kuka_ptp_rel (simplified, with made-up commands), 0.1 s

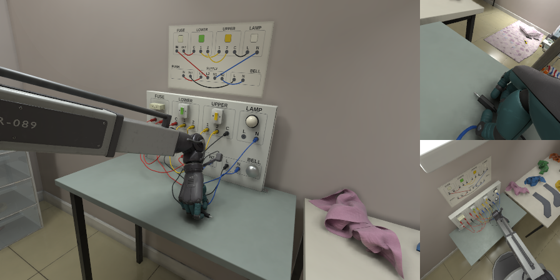R joints -2 73 154 -28 -93 160, 621 -91 783, 26 -20 -95, -84 -53 -12, 8, tips 18 29 104, 18 67 105, 6 36 87, -9 31 78, -19 32 70. Torso joints 667. Base. Camera 239 -446 1191, 70 65 -29, 70 -71 8

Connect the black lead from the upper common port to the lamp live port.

PTP_REL {A1 0.05, A2 -0.07, A3 0.3, A4 -0.02, A5 0.08, A6 -0.01}
GRIP(7.6)
